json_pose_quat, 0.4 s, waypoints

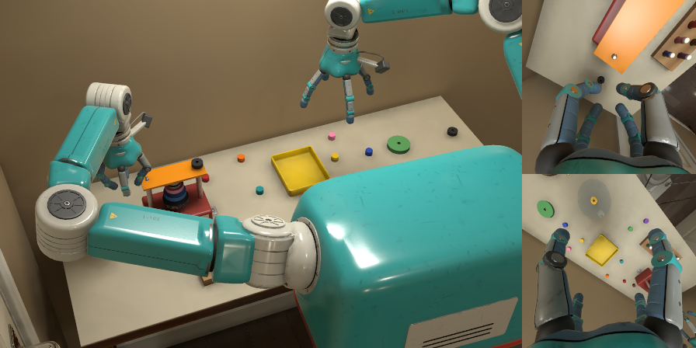R 419 12 305, 0 0 -100, 0 100 0, 126, tips 0 -73 123, 72 0 123, 0 72 123, -72 0 123. L 412 468 188, 0 -1 -100, -8 -100 1, 33, tips 0 23 123, 23 0 123, 0 -23 123, -23 0 123. Base. Camera -634 479 1230, 68 -19 -71, -28 -96 0
{"right": {"position": [0.419, 0.012, 0.305], "rotation": [0.001, 0.000, -1.000, 0.000], "gripper": 0.126, "thumb": [0.000, -0.073, 0.123], "index": [0.072, 0.000, 0.123], "middle": [0.000, 0.072, 0.123], "ring": [-0.072, 0.000, 0.123]}, "left": {"position": [0.412, 0.468, 0.188], "rotation": [0.004, 0.999, -0.039, -0.001], "gripper": 0.033, "thumb": [0.000, 0.023, 0.123], "index": [0.023, 0.000, 0.123], "middle": [0.000, -0.023, 0.123], "ring": [-0.023, 0.000, 0.123]}, "base": [0.000, 0.000, 0.000]}

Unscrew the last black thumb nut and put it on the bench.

{"left": {"position": [0.431, 0.389, 0.220], "rotation": [0.004, 0.874, -0.486, 0.000], "thumb": [0.000, 0.022, 0.123]}}
